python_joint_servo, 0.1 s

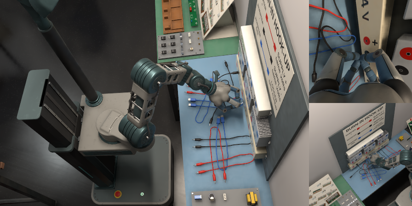R joints 29 -77 21 126 34 3 87, 621 101 94, 69 -7 -72, 44 -75 49, 7, tips 0 -15 153, 9 0 151, 0 11 152, -12 0 153. Torso joints 528. Base. Camera 469 -580 1377, -15 48 -87, 99 3 -16
arm.servo_j([0.504, -1.341, 0.360, 2.202, 0.592, 0.052, 1.525])
arm.gripper.move(0.007)
arm.move_thumb(0.000, -0.015, 0.153)
arm.move_index(0.009, 0.000, 0.151)
arm.move_middle(0.000, 0.011, 0.152)
arm.move_ring(-0.012, 0.000, 0.153)
torso.move(0.528)
base.move(0.000, 0.000, 0.000)

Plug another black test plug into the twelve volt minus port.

arm.servo_j([0.494, -1.316, 0.369, 2.170, 0.584, 0.084, 1.514])
arm.gripper.move(0.000)
arm.move_thumb(0.000, -0.009, 0.150)
arm.move_index(0.002, 0.000, 0.147)
arm.move_middle(0.000, 0.003, 0.147)
arm.move_ring(-0.001, 0.000, 0.146)
